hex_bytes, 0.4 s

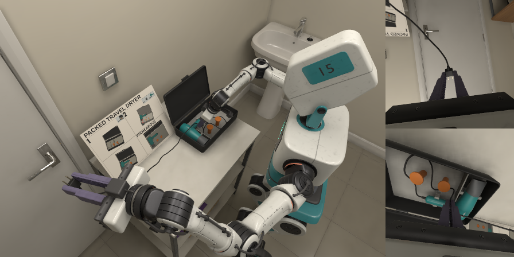R 62 1034 866, -32 93 18, -50 0 -87, 4. L -260 528 260, -92 24 32, -33 0 -94, 23. Base. Camera 1106, 2 78 63, 100 -2 0

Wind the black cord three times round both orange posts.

8D17C997B82A9328A2FFC7A870979D85B80C818FF9800800800
